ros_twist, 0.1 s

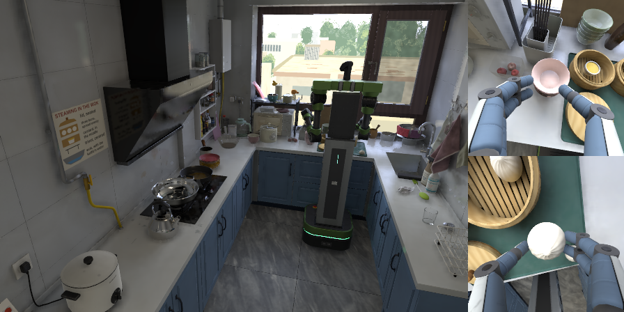R 540 -231 337, -4 0 -100, -24 -97 1, 50, tips 0 -34 145, 12 35 147, -12 33 146. L 498 268 465, 69 5 -72, 7 -100 0, 40, tips 0 29 146, 12 -28 147, -12 -28 147. Base. Camera -2898 259 1437, 90 23 -38, 25 -97 0

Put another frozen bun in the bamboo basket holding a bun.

right_twist: {linear: {x: 0.160, y: 0.144, z: -0.007}, angular: {x: 0.02, y: -0.08, z: 0.31}}
right_gripper: {position: 0.036}
right_thumb: {thumb_x: 0.000, thumb_y: 0.000, thumb_z: 0.000}
right_index: {index_x: 0.000, index_y: 0.000, index_z: 0.000}
right_middle: {middle_x: 0.000, middle_y: 0.000, middle_z: 0.000}
left_twist: {linear: {x: 0.000, y: 0.000, z: 0.000}, angular: {x: 0.00, y: 0.00, z: 0.00}}
left_gripper: {position: 0.040}
left_thumb: {thumb_x: 0.000, thumb_y: 0.000, thumb_z: 0.000}
left_index: {index_x: 0.000, index_y: 0.000, index_z: 0.000}
left_middle: {middle_x: 0.000, middle_y: 0.000, middle_z: 0.000}
cmd_vel: {linear: {x: 0.000, y: 0.000}, angular: {z: 0.00}}
